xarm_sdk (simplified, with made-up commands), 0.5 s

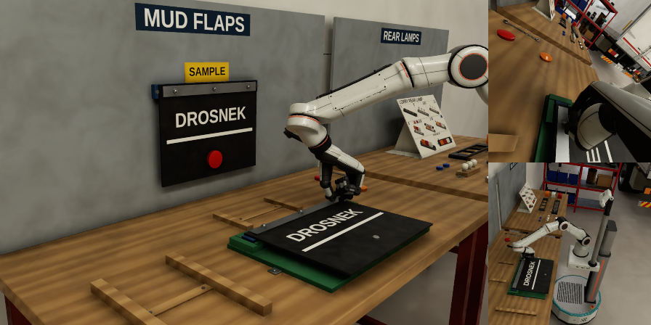R 576 234 39, -1 0 -100, -39 -92 0, 0, tips 27 75 141, 25 86 158, 9 61 99, -14 57 89, -30 56 80. Base. Camera -101 1319 460, 68 -70 -23, -71 -70 1
arm.set_servo_cartesian([576.4, 233.7, 39.2, -180.0, 0.5, -22.7])
arm.set_gripper_position(0)
arm.move_thumb(26.8, 75.0, 141.3)
arm.move_index(24.8, 85.7, 158.3)
arm.move_middle(9.2, 61.4, 99.5)
arm.move_ring(-13.9, 56.8, 89.5)
arm.move_little(-29.7, 55.6, 80.2)
base.move(0.0, 0.0, 0.0)

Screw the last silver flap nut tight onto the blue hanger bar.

arm.set_servo_cartesian([592.4, 233.9, 41.0, -179.5, -0.5, -20.7])
arm.move_thumb(27.1, 72.5, 148.7)
arm.move_index(30.0, 60.8, 146.5)
arm.move_middle(9.2, 61.5, 91.3)
arm.move_ring(-13.7, 57.9, 81.7)
arm.move_little(-29.6, 57.3, 74.8)
base.move(0.0, 0.1, 0.0)
